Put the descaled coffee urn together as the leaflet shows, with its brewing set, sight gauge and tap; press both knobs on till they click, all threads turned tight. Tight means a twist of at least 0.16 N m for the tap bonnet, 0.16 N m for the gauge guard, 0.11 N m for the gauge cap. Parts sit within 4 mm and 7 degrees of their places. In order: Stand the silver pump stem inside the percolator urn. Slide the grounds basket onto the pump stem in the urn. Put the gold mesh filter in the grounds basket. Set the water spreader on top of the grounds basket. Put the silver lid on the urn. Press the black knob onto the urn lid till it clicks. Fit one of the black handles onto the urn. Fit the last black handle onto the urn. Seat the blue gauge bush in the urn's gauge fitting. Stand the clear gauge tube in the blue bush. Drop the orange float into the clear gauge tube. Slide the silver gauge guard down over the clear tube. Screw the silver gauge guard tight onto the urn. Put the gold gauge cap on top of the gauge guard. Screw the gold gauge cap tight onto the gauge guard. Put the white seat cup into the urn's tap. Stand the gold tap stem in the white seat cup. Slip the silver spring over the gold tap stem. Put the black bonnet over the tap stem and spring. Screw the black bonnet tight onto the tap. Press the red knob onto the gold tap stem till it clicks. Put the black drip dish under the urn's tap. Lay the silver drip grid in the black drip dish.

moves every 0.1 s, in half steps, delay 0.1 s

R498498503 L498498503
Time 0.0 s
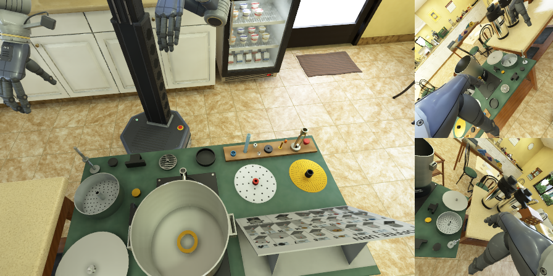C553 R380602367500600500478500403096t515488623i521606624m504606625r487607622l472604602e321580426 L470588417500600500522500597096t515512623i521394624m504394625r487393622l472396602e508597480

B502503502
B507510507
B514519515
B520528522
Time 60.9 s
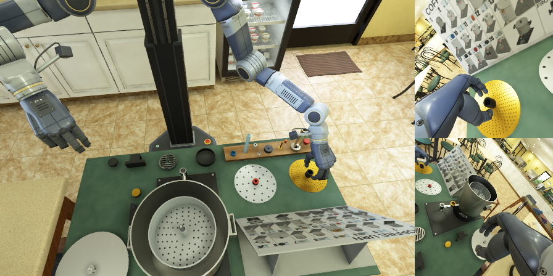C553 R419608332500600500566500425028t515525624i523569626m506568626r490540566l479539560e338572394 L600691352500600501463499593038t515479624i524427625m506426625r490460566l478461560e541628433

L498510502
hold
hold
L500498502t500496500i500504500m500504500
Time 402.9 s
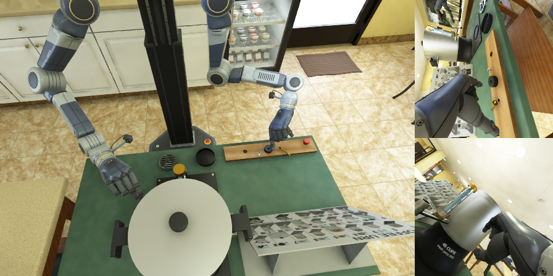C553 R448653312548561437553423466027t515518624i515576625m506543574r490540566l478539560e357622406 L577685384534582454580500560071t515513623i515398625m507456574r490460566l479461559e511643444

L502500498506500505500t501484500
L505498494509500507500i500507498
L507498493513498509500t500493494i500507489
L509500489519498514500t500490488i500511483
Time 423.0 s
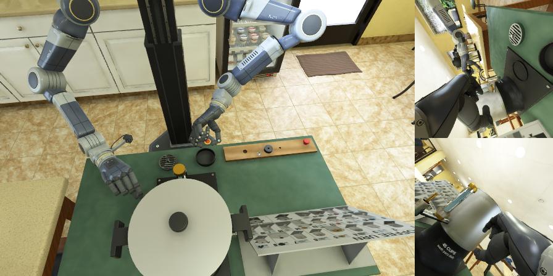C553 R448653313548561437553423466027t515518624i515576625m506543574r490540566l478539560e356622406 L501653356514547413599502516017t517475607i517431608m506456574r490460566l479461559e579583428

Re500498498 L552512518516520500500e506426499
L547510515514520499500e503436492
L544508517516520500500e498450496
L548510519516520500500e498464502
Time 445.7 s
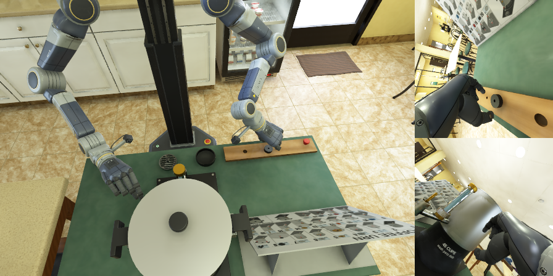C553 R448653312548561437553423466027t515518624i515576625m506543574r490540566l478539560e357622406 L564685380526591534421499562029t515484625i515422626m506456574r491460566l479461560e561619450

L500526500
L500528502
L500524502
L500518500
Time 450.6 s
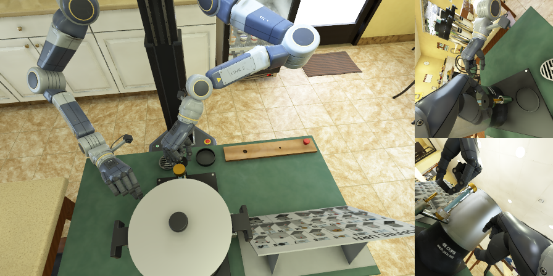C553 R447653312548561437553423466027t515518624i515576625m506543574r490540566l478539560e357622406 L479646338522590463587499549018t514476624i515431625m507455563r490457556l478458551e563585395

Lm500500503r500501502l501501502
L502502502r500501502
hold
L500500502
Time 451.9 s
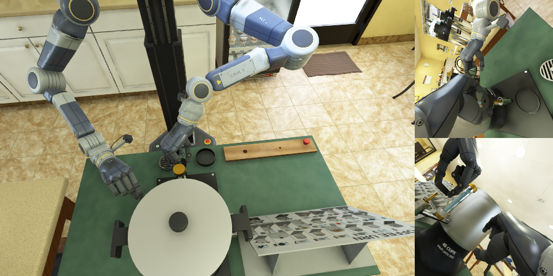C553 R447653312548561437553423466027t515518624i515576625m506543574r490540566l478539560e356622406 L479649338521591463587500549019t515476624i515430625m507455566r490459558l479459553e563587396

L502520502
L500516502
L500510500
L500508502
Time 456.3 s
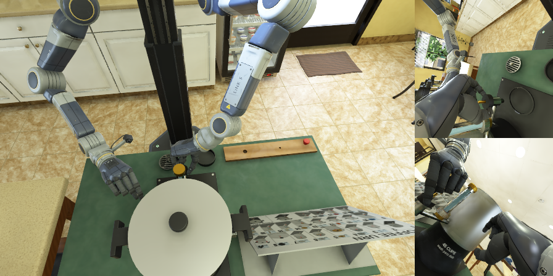C553 R448653313548561437553423466027t515518624i515576625m506543574r490540566l478539560e356622406 L479658338480590462589500454018t516476625i515431625m507455563r490457557l478458552e542550378

L507500495502592498500t499492498i501507498e474584475
L504500498502552498500t500498500i500502500e483558486
L502502500500516498500t500501500i499499500
Lt500503500i500499500
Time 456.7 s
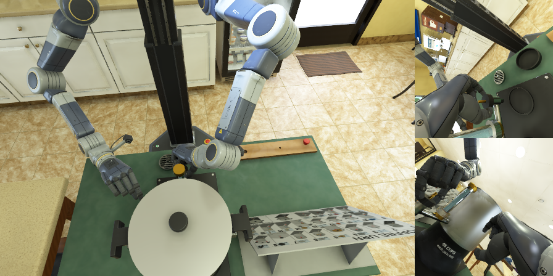C553 R447654312548561437553423466027t515518624i515576625m506543574r490540566l478539560e356622406 L480658337462591481545500411019t517476625i515429626m507455563r490457556l478458551e538564373

Lt500504500i500498500
L500500502t500505500i500497500
hold
Lt499502500m500501503r500501502l500500501
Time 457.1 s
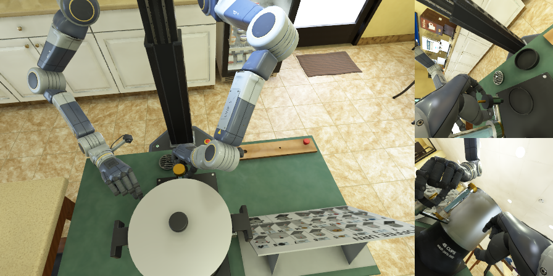C553 R447653312548561437553423466027t515518624i515576625m506543574r490540566l478539560e356622406 L480658337463591481545500411025t516481625i515426626m507455563r490457556l478458551e538564373

Lm500501506r500503503l500501503
Lt499500500m500500506r500502506
L500500504500486500500m500500506r500501504l501502505
L497500506500444500500m500501505l501500503
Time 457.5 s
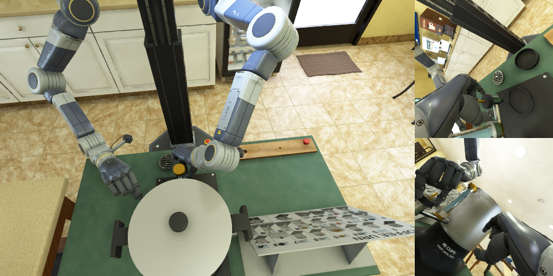C553 R447653312548561437553423466027t515518624i515576625m506543574r490540566l478539560e356622406 L480659337463591481546500411026t516482625i515425626m507456569r490460561l478460554e539564374

L495498508498406500500r500500502l500499503
L495496510498394500500m500500502r500500502l500500502
L495496508500394502500r500500502
L493498505500396502500r500500502
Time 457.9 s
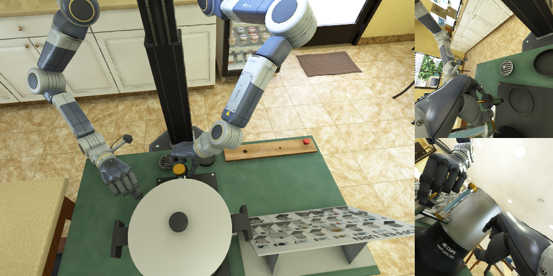C553 R448653313548561437553423466027t515518624i515576625m506543574r490540566l478539560e356622406 L479659338484591461591499459026t515482625i515425626m507456573r490460563l478460558e551557382

L492498503498396500500r500500502l501500501
L490498499498398500500r500500502l501500501
L492498499498398500500
L494500499500396500500l500501501
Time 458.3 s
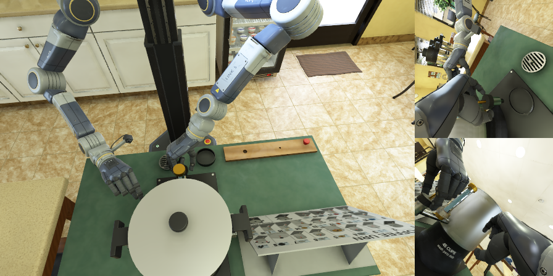C553 R447653312548561437553423466027t515518624i515576625m506543574r490540566l478539560e356622406 L479658337511591459597500526026t515482625i515425626m507456574r490460566l479460559e549555381

L494500499500392500500t499498500i500503500
L496500502498422498500t499494500i500506500e445540466
L500500504498468498500t500494500
Lt500495500i500506500
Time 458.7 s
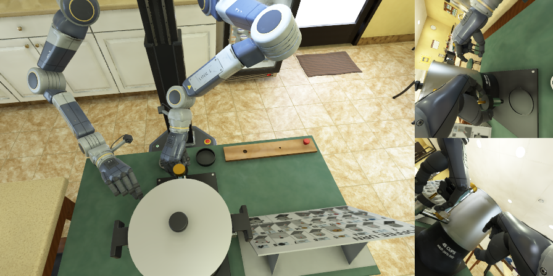C553 R447653312548561437553423466027t515518624i515576625m506543574r490540566l478539560e357622406 L478658338536591477555500584021t515478625i515429626m507456574r490460566l478461560e538564373

L502500502500498500500t500498499i500503499
Lt500494498i501507498m500500499r500500499l501500499
L500500502t501490498i502512497m500500497r500500497l501500497
Lt501489498i502513497
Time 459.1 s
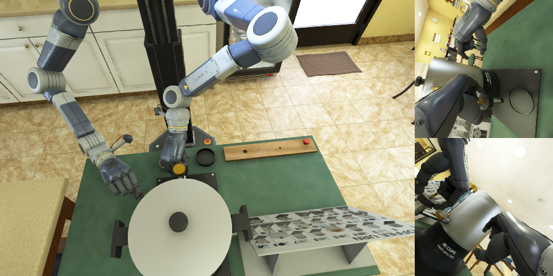C553 R447653312548561437553423466027t515518624i515576625m506543574r490540566l478539560e357622406 L478659338536591477554500584018t515476624i515430625m507456573r490460566l479461559e538564373

L500498504500502500500m500500497r500500497l501500497
L502498504500532500500m500500497r500500497l501499497e533492516
L503498506500576500500m500500497
L507498507500598500500i501511498m500500497r500500497l500500498
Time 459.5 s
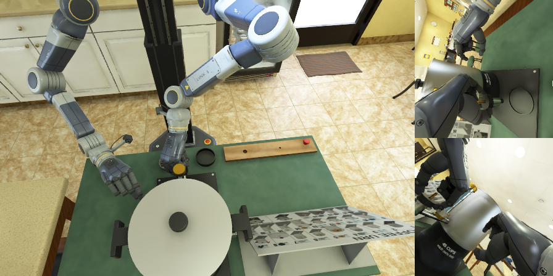C553 R447653312548561437553423466027t515518624i515576625m506543574r490540566l478539560e357622406 L478659337532590472567499574018t515477624i515432625m507456569r490460562l479460555e544562377

L507498507500602502500i501510498m500500497l500500498
L508498505500602502500m500500497r500499497l500500498
L510500503500602500500
L510500501500602500500t500488497m500499497r500499498l500499498e498506498
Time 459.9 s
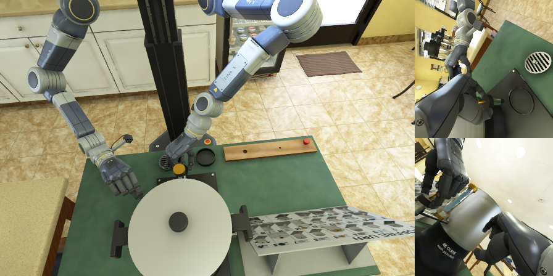C553 R448653313548561437553423466027t515518624i515576625m506543574r490540566l478539560e357622406 L479659338507590458599500516018t515477624i515432625m507456566r490460559l479460553e551556382

L510498499502604500500
L508498497502606500500
L505498494500610500500i502512497r499499499l500499499e459572466
Re502500496 L505498494500600500500e451576467
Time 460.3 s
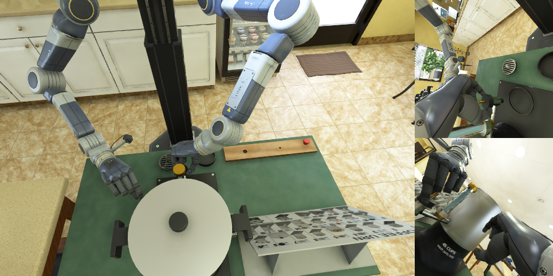C553 R447653312548561437553423466027t515518624i515576625m506543574r490540566l478539560e357622406 L479659338475591466581500441018t515476624i514431626m507455563r490459557l479459551e548559380

L506500499502558498500
Lt499490498r500498499
hold
hold
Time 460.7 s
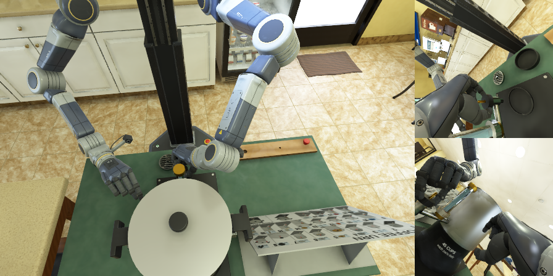C553 R447653312548561437553423466027t515518624i515576625m506543574r490540566l478539560e357622406 L479659338463591481545500411018t515476624i514431625m507455563r490457556l478458551e541569375

Lt500493499i502508498
Lt500498500i500502500r500501500
Lt501501500i500499500
Lt501502500i500498500
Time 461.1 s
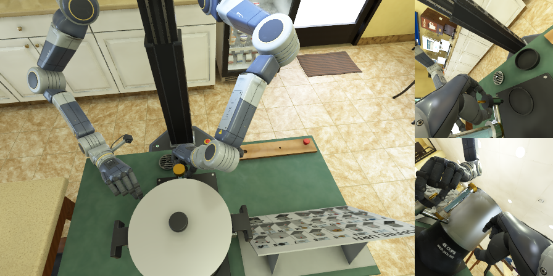C553 R447653312548561437553423466027t515518624i515576625m506543574r490540566l478539560e357622406 L480659338463591481545500411019t515477624i514430626m507455563r490457556l478458551e541569375

Lt500503500i500497500
Lt500504500i500497500
Lt500502500
Lt500501500i500498500m500501505r500502503l501502502
L500498504498490500500t500501500m500501506r500502506l500502505
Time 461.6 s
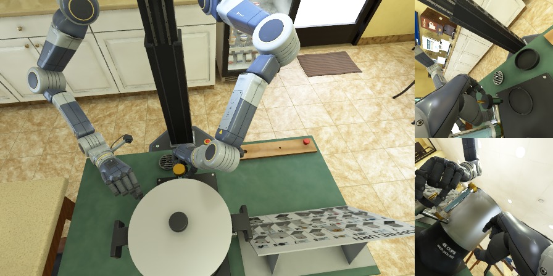C553 R447653312548561437553423466027t515518624i515576625m506543574r490540566l478539560e357622406 L480659337463591481545500411025t515480624i514426626m507455563r490458556l478458551e541569375

L497500506498450500500m499500506r500501505l500501504
L495500508500410500500m499500506r500500503l500501506
L495498510500396502500m500500505r500500502
L495496508498396502500m500501504r500500502
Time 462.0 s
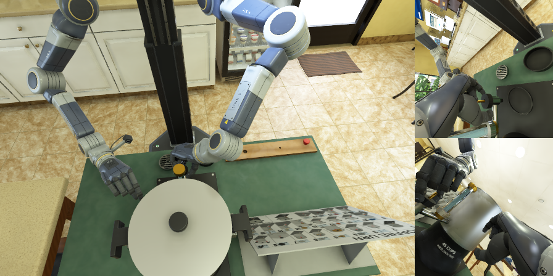C553 R447654312548561437553423466027t515518624i515576625m506543574r490540566l478539560e357622406 L479659337472591469574499432026t515481624i514425626m506456570r490459561l478461556e550565380

L491496505500398500500m500500502r500500502l501500502
L490498503500398500500r500500502
L488498501498398502500r500500502
L490498499498396502500r500500502
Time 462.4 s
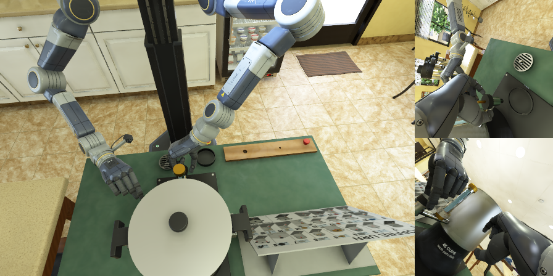C553 R448653313548561437553423466027t515518624i515576625m506543574r490540566l478539560e357622406 L479659338502591458600499503026t515481624i515424626m506457574r490460564l479461560e551555382

L494498497498392500500e422508456
L496500496498390498500t500499500i500502500
L500502504500418498500t501500500i500506500
L501500506500462498500t501500500i500506500
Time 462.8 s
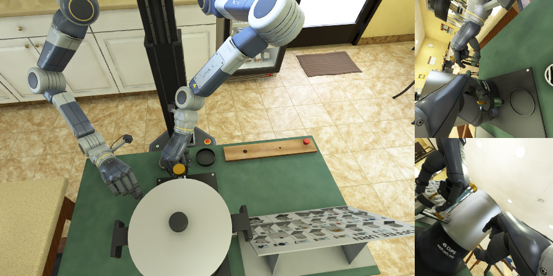C553 R447653312548561437553423466027t515518624i515576625m506543574r490540566l478539560e356622406 L478659337533591474561501579025t515481624i515425626m506456574r490460566l479461560e533558372

L502500504t500501500i500507500
Lt500499500i501503499
Lt500494499i501507498m500500499r500500499l500500499
Lt500490498i501511497m500500497r500500497l500500497
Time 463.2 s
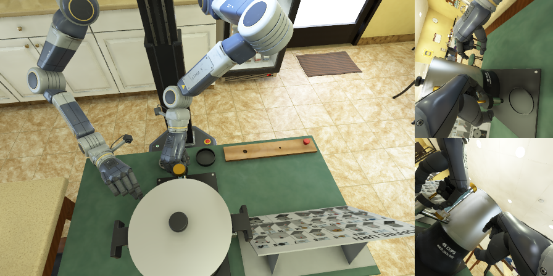C553 R447653312548561437553423466027t515518624i515576625m506543574r490540566l478539560e356622406 L478659338536590477554500584023t515481624i515430626m506456574r490460566l479461560e532558372

Lt500489498i501512497l501500497
Li501512498m500500497r500500497
L502498504500530500500i502512498m500500497r500500497l501499497e535500514
L504498504500574500500m500500497
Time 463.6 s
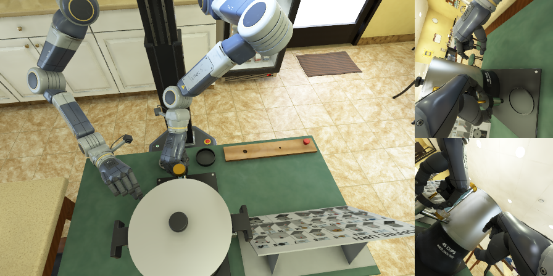C553 R447654312548561437553423466027t515518624i515576625m506543574r490540566l478539560e356622406 L478659337536590477554500584018t515477624i515431625m506456571r490460563l479461557e532558372

L507498507500602500500t501491498m500500497r500500497l500500498
L509498509500608500500i501509497m500500497r500500497l500500498
L509498507500606500500
L510500503502604500500m500500497r500499498l500499498
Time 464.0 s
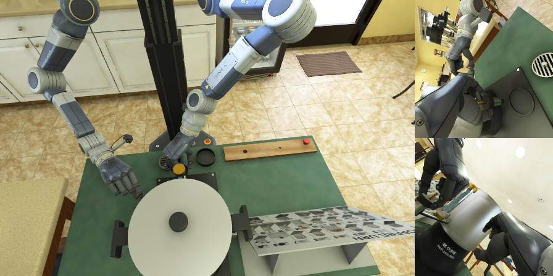C553 R448653313548561437553423466027t515518624i515576625m506543574r490540566l478539560e356622406 L478659338511590458597499524018t516477624i515432625m506456566r490460559l479461554e550555382

L510500501502604500500
L512498499500604500500
L510498497500606500500t499491499m500499498r499499499l500499499
L509498495502608500500
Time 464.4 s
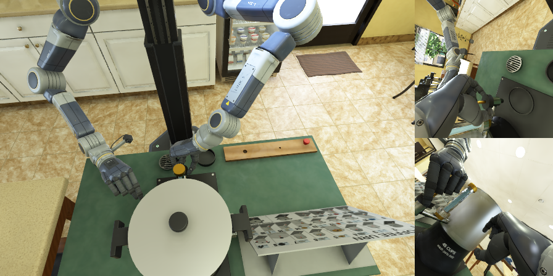C553 R447653312548561437553423466027t515518624i515576625m506543574r490540566l478539560e356622406 L479659338478590463585499448018t516477623i515431625m506456564r490459557l479460552e550562381

L507498495502596500500t499495499i501508498m500499500r500499499e432548455
L504498496502556500500t500499500i500502500m500501501r501500500l500501500
L502498500500518498500t501501500i500499500r501501501l500501501
Lt501503500i500498500r500501501
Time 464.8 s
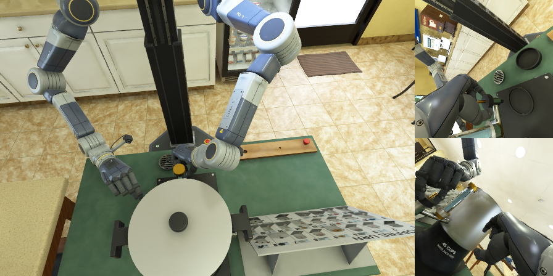C553 R447654312548561437553423466027t515518624i515576625m506543574r490540566l478539560e356622406 L479659338462591481546500411019t515477624i514430625m506455563r490458557l478459551e541568375

Li500498500
hold
hold
hold
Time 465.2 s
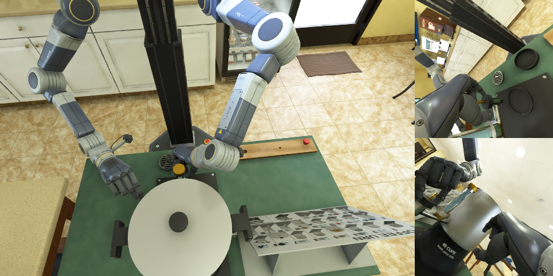C553 R448653313548561437553423466027t515518624i515576625m506543574r490540566l478539560e356622406 L480659338463591481545499411022t516479624i514428625m506456564r490459558l478460552e541568375

L500500504500486500500
L497500506500444500500i500499500m500500501
L495498508498408500500t499501500i500498500m500500505r500501504l501501503
L495496510498396502500i501498500m500500506l501501504
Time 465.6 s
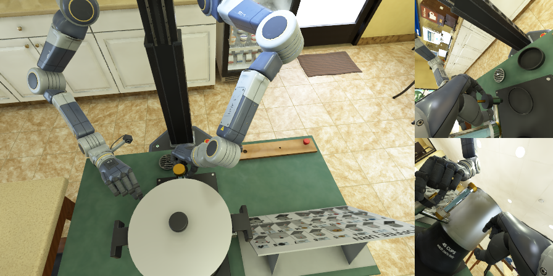C553 R447654312548561437553423466027t515518624i515576625m506543574r490540566l478539560e356622406 L479659337470591471568499427023t516480624i514427625m506456564r490459558l478460552e550564380

L495496508500396502500m500500506l500500502
L491498505500398502500m500500505r500500502l500500502
L488498503498398502500m500500504r500500502
L490498501498398502500
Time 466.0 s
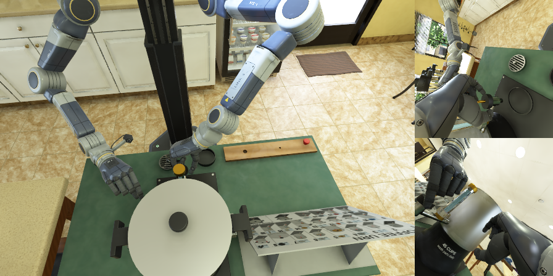C553 R448653313548561437553423466027t515518624i515576625m506543574r490540566l478539560e356622406 L479659338495591459599499486024t516480624i515426625m506457571r491460562l478461556e554558384

L492498497500396500500r500500502l500500502
L492498495500394500500m500500501r500500502e430516456
L496498498498394498500r500500503l500500502e440546461
L499502506500420498500t500500501i500505500
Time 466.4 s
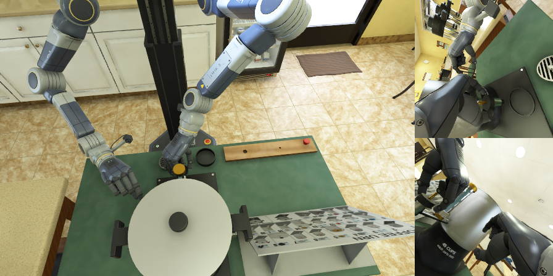C553 R447653312548561437553423466027t515518624i515576625m506543574r490540566l478539560e356622406 L478659337528591469574501568025t515481624i515425625m506457574r491460565l478461558e537558374

L499500506500464498500
Lt500501500i500505500
Lt500498500i500501500
Lt500494499i500505499m500500499r499500499
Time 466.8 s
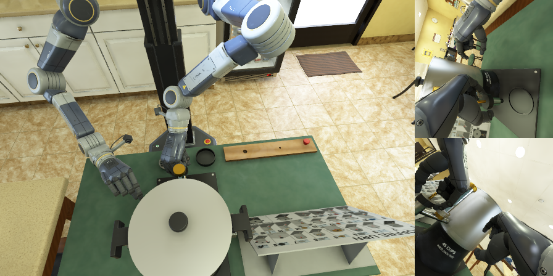C553 R447653312548561437553423466027t515518624i515576625m506543574r490540566l478539560e356622406 L478659338536591477554500584024t515481625i515429626m506457574r491460566l478461559e534560372

Lt501490498i501509498m500500497r500500497l501500497
Lt500489498i501511498r500500497
Li501510498m500500497r500500497
L502500504500528500500t500490498i501511497m500500497r500500497l501499498
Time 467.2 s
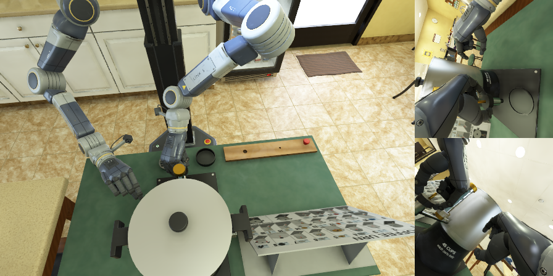C553 R447653312548561437553423466027t515518624i515576625m506543574r490540566l478539560e356622406 L478659337536590477554500584018t515476624i515431625m507457571r490460563l479461557e534560372

L504500504500574500500m500500497r500500497l501499498
L505498507500602500500t501489498m500500497r500500497l500500498
L509498507500608502500i501509498m500500497r500500497l500500498
L510498505500606502500
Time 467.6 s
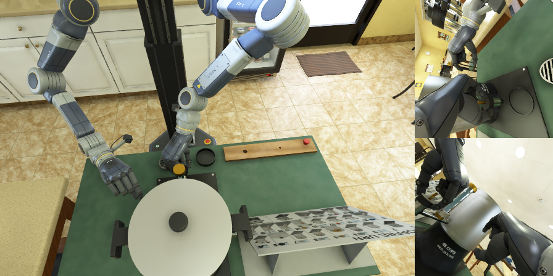C553 R448653313548561437553423466027t515518624i515576625m506543574r490540566l478539560e356622406 L478659338519590462591499542018t515477624i515432625m507457568r490460560l479460554e548555380

L510498503500604500500m500500497r500499498l500499498
L510500501500604500500
L510500499502604500500
L508500497502606500500t499490498i502511498m500499498r499499499l500499499
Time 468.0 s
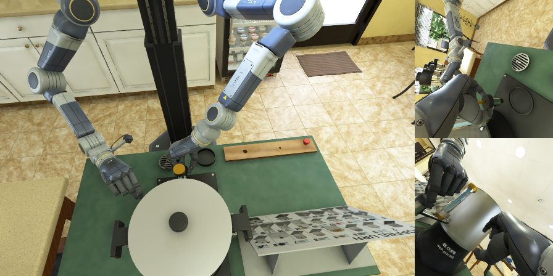C553 R447653312548561437553423466027t515518624i515576625m506543574r490540566l478539560e356622406 L479659338490590458597499475018t516477624i515431625m507456565r491460558l479459552e553558383

L507498495500608500500e446554458
Re504494496 L507498495500596500500e442562462
L504500498502556500500i502512497m500499500r500499499
hold
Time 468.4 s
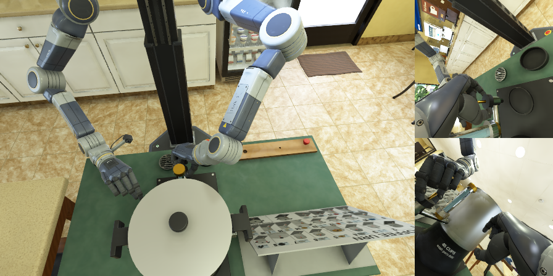C553 R447653312548561437553423466027t515518624i515576625m506543574r490540566l478539560e357621406 L480659338464590478552500414018t515476624i515430625m507456563r490459557l478458551e544568376

hold
hold
Lt501494499i501508499r500499499
Lt500498500i500502500r500499500
